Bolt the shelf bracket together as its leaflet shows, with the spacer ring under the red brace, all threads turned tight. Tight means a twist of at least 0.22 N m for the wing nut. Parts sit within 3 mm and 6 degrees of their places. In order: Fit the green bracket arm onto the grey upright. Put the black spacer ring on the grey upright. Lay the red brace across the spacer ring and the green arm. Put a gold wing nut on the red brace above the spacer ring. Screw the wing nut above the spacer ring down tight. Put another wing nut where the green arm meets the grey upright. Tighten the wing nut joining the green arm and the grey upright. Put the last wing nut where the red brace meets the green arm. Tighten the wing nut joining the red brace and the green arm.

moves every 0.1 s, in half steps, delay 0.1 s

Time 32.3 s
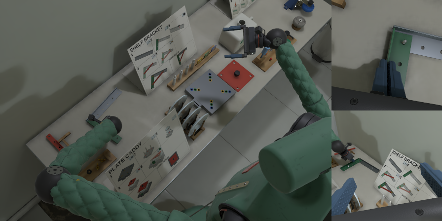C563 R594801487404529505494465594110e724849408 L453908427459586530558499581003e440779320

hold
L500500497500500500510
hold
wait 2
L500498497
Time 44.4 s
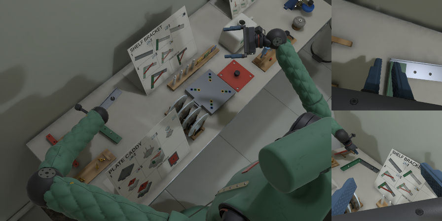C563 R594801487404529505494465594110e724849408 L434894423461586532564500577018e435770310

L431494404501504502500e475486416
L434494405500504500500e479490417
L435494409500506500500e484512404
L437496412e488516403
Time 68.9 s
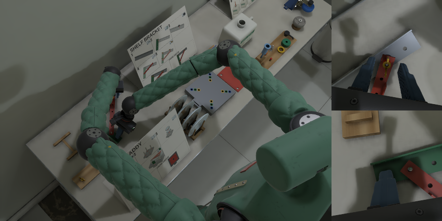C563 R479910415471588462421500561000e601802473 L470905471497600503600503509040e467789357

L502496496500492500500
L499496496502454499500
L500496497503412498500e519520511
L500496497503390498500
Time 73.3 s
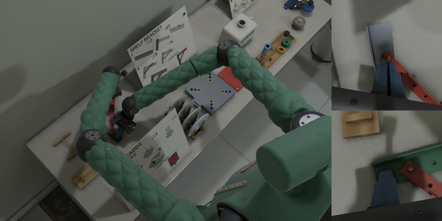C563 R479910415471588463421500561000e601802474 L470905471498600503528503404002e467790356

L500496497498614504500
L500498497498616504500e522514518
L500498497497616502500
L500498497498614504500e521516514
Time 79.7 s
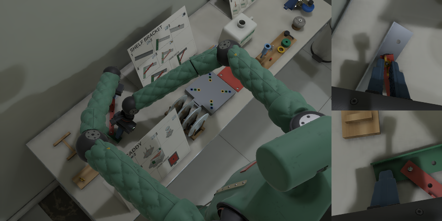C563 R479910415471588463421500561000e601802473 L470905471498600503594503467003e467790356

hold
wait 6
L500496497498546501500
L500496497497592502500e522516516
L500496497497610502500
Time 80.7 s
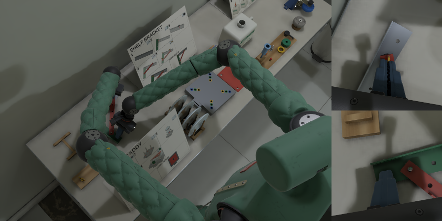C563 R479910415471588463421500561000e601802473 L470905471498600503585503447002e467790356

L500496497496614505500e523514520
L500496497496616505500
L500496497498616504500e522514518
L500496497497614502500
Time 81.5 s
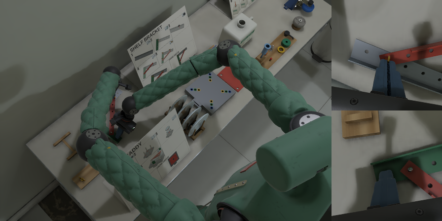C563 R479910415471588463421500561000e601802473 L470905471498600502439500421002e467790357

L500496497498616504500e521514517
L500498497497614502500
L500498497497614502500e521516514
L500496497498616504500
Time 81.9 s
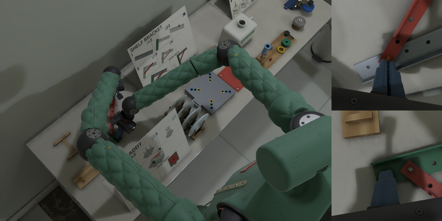C563 R479910415471588463421500561000e601802473 L470905471498600501400498492002e467790357

L500496497500616503500e518516514
L500496497498614501500
L500496497498612501500e520516513
L500496497498614504500
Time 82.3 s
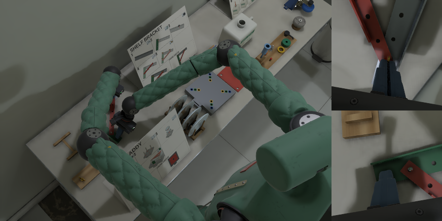C563 R479910415471588463421500561000e601802473 L470906471498600502427497569002e467789357

L500496497498614504500e520516513
L499496496498614504500
L499496496498616504500e518516514
L499496496498614504500
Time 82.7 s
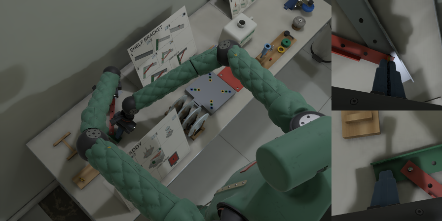C563 R479910415471588463421500561000e601802474 L470905471498600502503498600002e467789357

L500496497498614504500e521516517
L500496497498614504500
L500496497498616504500e521516517
L500496497498616504500
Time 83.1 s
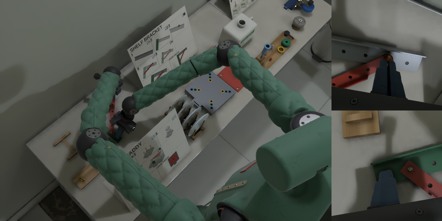C563 R479910415471588463421500561000e601802473 L470905471498600502575500566002e467789357

L500498497498608504538e521518514
L500496497498570501500
hold
hold
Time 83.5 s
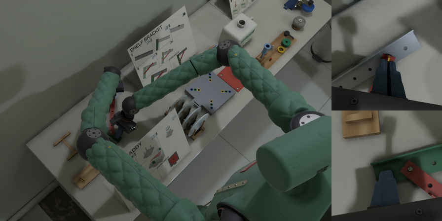C563 R479910415471588463421500561000e601802473 L470905471498600502600502509023e467789357

hold
L500496497
L500496497501492502500
L500496497502454499500
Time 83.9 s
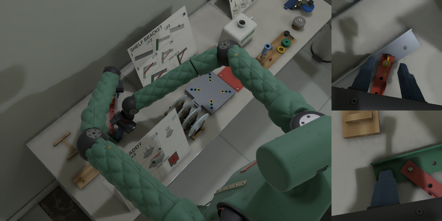C563 R479910415471588463421500561000e601802473 L470906471498600502599502510040e467789357

L500496497503412498500e520518513
L499498496503390498500
L500496497503386498500e519514515
L502496496503384498500
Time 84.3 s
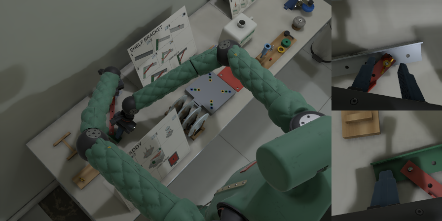C563 R479910415471588463421500561000e601802473 L470906471498600502575500567040e467789357

L502494499503386498500e521516514
L500496497503384498500
L500496497503384498500e521518514
L501498494503384498500
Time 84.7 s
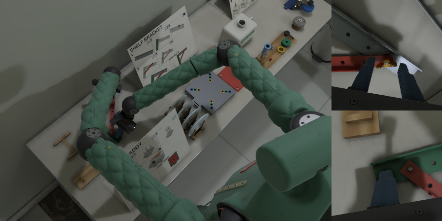C563 R479910415471588463421500561000e601802473 L470905471497600503500497600040e467789357

L500496497503386498500e521518514
L500496497503386498500
L500494497503384498500e521518514
L501498494502388496500
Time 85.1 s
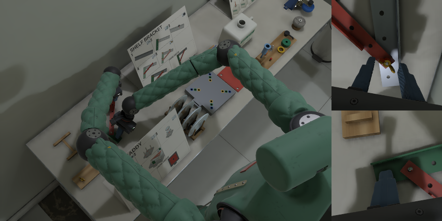C563 R479910415471588463421500561000e601802473 L470906471497600502419496559040e467790357

L500496497503388498500e521518514
L500498497503388498500
L500494497503388498500e520516513
L500496497503386498500
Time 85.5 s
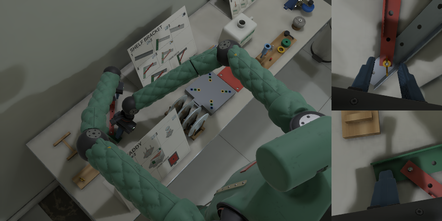C563 R479910416471588463421500561000e601802473 L470906471498600502401498490040e467790357

L500496497503386498500e521516514
L502498496503388498500
L500496497503386498500e520516513
L500496497503386498500
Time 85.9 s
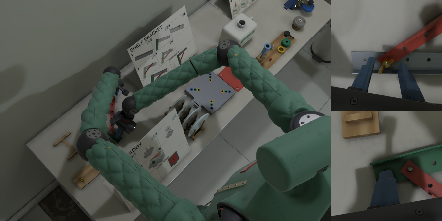C563 R479910416471588463421500561000e601802473 L470906471498600502441500420040e467790357

L500496497503386498500e520518513
L500496497503386498500
L500496497503386498500e520516513
L500496497503388498500
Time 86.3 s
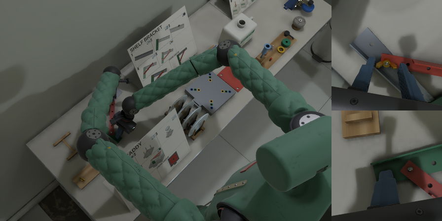C563 R479910416471588463421500561000e601802474 L470906471498600502521502402040e467790357

L500496497503388498500e520516513
L501496494503386498500
L500496497504392499500
L500496497503434500500e520518513
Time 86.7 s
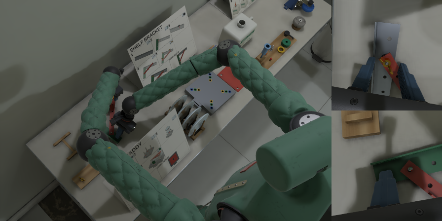C563 R479910416471588463421500561000e601802474 L470905471498600502586503449040e467791356

L500496497502474499500
hold
L502498496500500500460
hold
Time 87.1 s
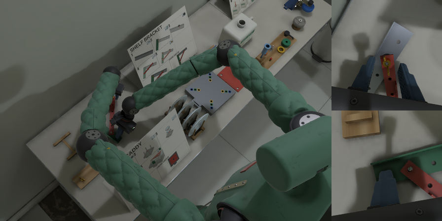C563 R479910416471588463421500561000e601802473 L470906471498600503594503467040e467790356

hold
L499496496
hold
hold
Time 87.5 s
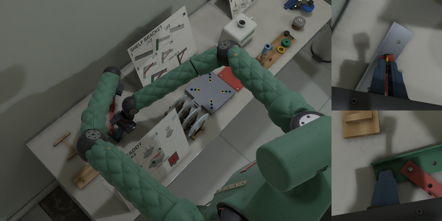C563 R479910415471588463421500561000e601802473 L470906471498600503594503467002e467790356

hold
hold
L500496497498546501500
L500496497497594502500e522514516
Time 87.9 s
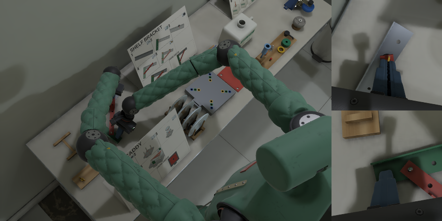C563 R479910416471588463421500561000e601802473 L470906471498600503590503457002e467791356

L500496497498614504500
L500496497498616504500e522514518
L500496497496614505500
L500496497496614505500e525516519
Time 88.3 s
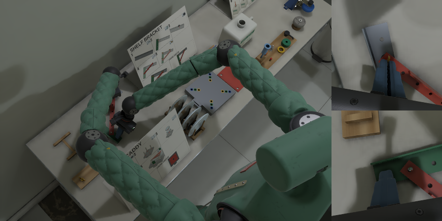C563 R479910415471588463421500561000e601802473 L470906471498600503518503402002e467790356

L500496497498614504500
L500498497497616502500e522516516
L499498496498614504500
L500498497498614504500e522514516
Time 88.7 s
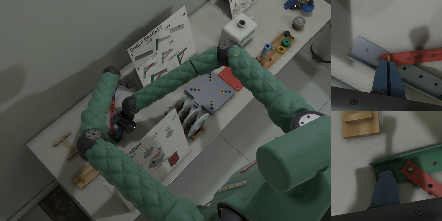C563 R479910415471588463421500561000e601802474 L470906471498600502447501415002e467790357

L500498497498614504500
L500498497498614504500e521516514
L500498497498614504500
L500498497498614504500e520516513
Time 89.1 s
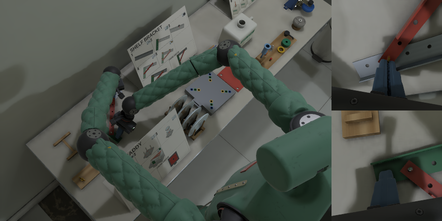C563 R479910415471588463421500561000e601802473 L470906471498600502402498482002e467790357

L500498497497614502500
L500498497497616502500e521516511
L500496497500616503500
L500496497500614503500e517514512
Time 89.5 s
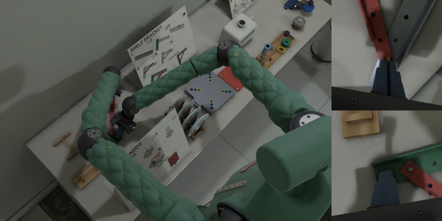C563 R479910416471588463421500561000e601802473 L470906471497600502428497569002e467790357

L500496497497614502500
L500496497498614504500e519516515
L500496497498612504500
L500496497498612504500e520516513
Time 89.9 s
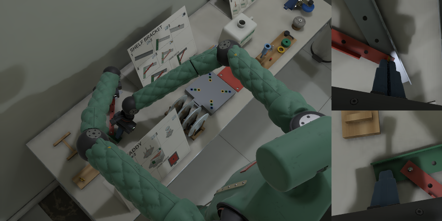C563 R479910415471588463421500561000e601802474 L470906471498600502492497600002e467790357

L500496497498614504500
L500496497498614504500e520516513
L500496497498616504500
L500498497498614504500e521516517
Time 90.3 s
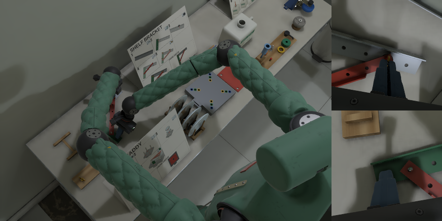C563 R479910415471588463421500561000e601802473 L470906471498600502569500572002e467790357

L500498497498612504500
L500498497498608504538e520516513
L500498497498568501500
L500496497500524500500
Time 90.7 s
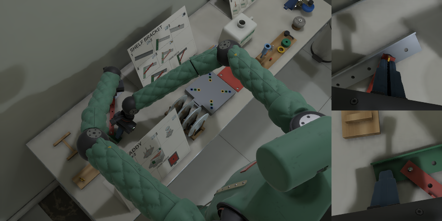C563 R479910415471588463421500561000e601802473 L470906471497600502599502511003e467789357

hold
hold
hold
L499496496500492500500
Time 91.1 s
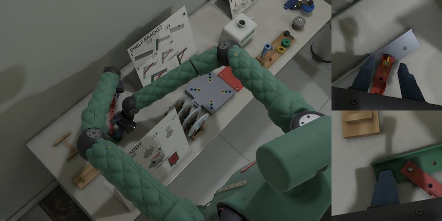C563 R479910415471588463421500561000e601802473 L470906471498600502600502510040e467789357

L500496497502454499500
L500498497503412498500e520518513
L500498497503392498500
L500494497503388498500e520516513
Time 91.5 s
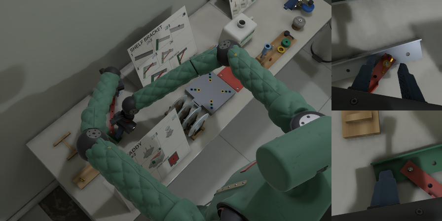C563 R479910416471588463421500561000e601802474 L470906471498600502574500567040e467790357

L502496496503388498500
L500496497503386498500e521516514
L500498497503386498500
L499494498503384498500e521516517
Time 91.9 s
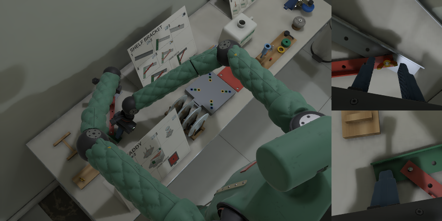C563 R479910415471588463421500561000e601802473 L470906471497600503501497600040e467789357

L501496494503386498500
L500496497503386498500e521518514
L500498497503388498500
L500496497503386498500e522518516
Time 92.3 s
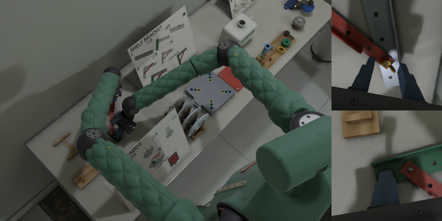C563 R479910416471588463421500561000e601802473 L470906471497600503426496567040e467790357

L501496494502384496500
L500494497502386496500e521518514
L500496497503386498500
L502496499503386498500e521518514
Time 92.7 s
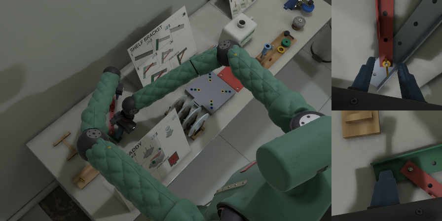C563 R479910415471588463421500561000e601802474 L470906471497600502400497500040e467790357

L502496496503388498500
L500496497503386498500e521518514
L499496496503386498500
L500496497503384498500e521518514
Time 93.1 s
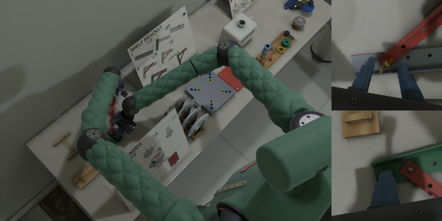C563 R479910416471588463421500561000e601802473 L470906471498600502433500426040e467790357

L502496496503388498500
L500496497503386498500e520518513
L500498497503384498500
L500496497503388498500e520518513
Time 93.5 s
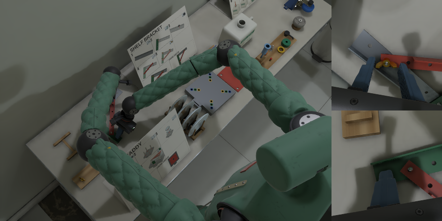C563 R479910416471588463421500561000e601802474 L470906471498600502509502400040e467790357

L500496497503384498500
L500496497503386498500e520516513
L502498496503386498500
L500496497504394499500e520516513
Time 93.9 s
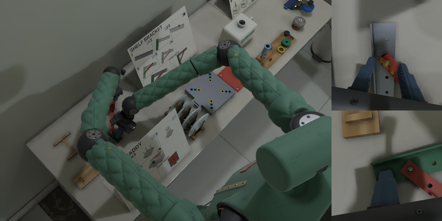C563 R479910416471588463421500561000e601802474 L470906471498600502580503440040e467791357

L499496496502432499500
L500496497502474499500
hold
L500496497500500500460
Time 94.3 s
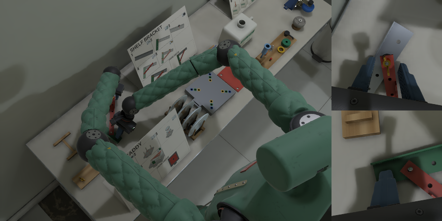C563 R479910415471588463421500561000e601802473 L470906471498600503595503467040e467791356

hold
hold
hold
hold
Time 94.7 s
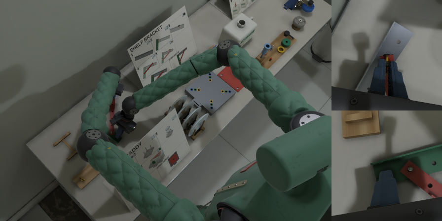C563 R479910416471588463421500561000e601802473 L470906471498600502594503467002e467791357

hold
hold
hold
L500496497500546503500
L500496497500594503500e518514514
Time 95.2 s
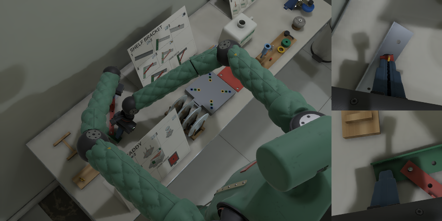C563 R479910416471588463421500561000e601802473 L470906471498600502590503457002e467791356

L502496496497614502500
L502496496495612504500e523514517
L499496496498614504500
L499496496498614504500e519516515
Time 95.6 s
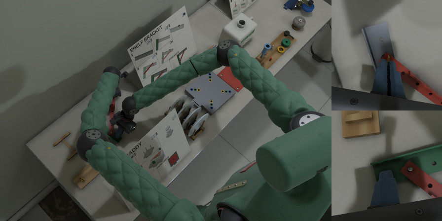C563 R479910415471588463421500561000e601802474 L470906471498600503527503404002e467790356

L499496496498612504500
L500496497496614505500e525516519
L500498497496616505500
L500498497497614502500e523516517
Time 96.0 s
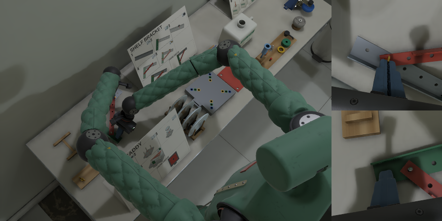C563 R479910415471588463421500561000e601802473 L470906471498600502447500415002e467790357

L500498497497614502500
L500498497498614504500e521516517
L500496497498614504500
L500498497500616503500e518516514
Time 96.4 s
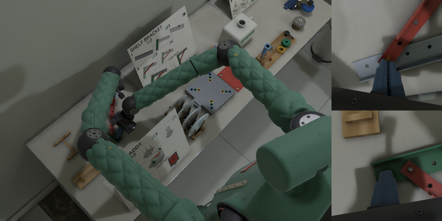C563 R479910416471588463421500561000e601802473 L470906471497600501402498482002e468790357

L500498497498614501500
L500496497498612504500e520516513
L500496497498616504500
L500496497498614504500e520516513
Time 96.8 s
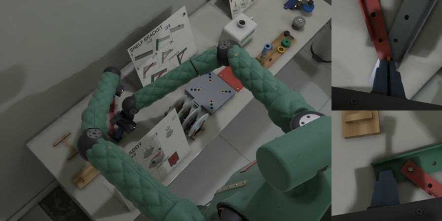C563 R479910416471588463421500561000e601802473 L470906471497600502421497561002e467790357

L500496497497614502500
L499496496497614502500e521514517
L499496496498614504500
L500496497498616507500e521512517
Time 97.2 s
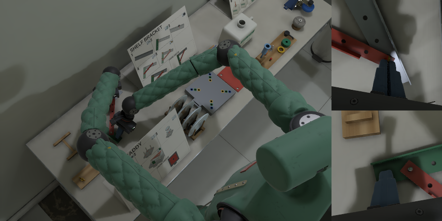C563 R479909416471588463421500561000e601802474 L470906471499600502491498600002e467790357

L500496497498616507500
L500496497498616504500e521516514
L500498497498616504500
L499496498498606504500e521516514
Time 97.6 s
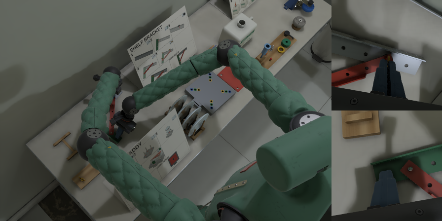C563 R479909416471588463421500561000e601802473 L470906471498600502568500573002e468790357

L499496498500570503500
L499496498
hold
hold
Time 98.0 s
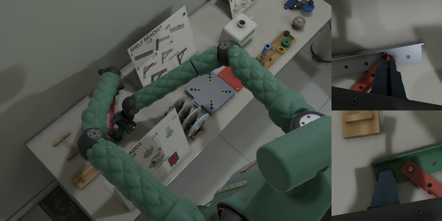C563 R479909416471588463421500561000e601802473 L470906471498600502586501550003e468790357

L499496498501504502511
hold
hold
hold
hold
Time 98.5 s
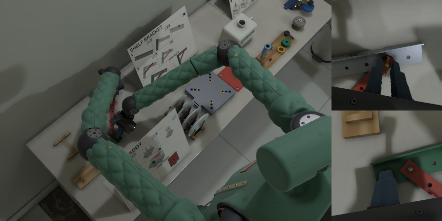C563 R479910416471588463421500561000e601802473 L470906471497600502587501549014e468790357

hold
L502486496
L500468497
L499440496e495478504
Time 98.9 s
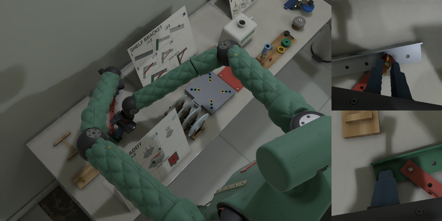C563 R479910416471588463421500561000e601802474 L470904471497600502587501549014e466788357

L499410496e486458501
L498388491e477446493
L495388481e472446484
L484402459499502498500e463450465
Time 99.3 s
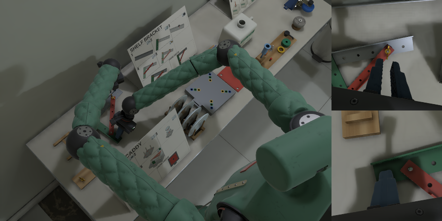C563 R479910416471588463421500561000e601802474 L469883469497600503587502549014e458774352

L472424431499506498500e452460444
L464454407499508498500e448474429
L458476393499508498500e448486419
L460492392499506498500e455496421
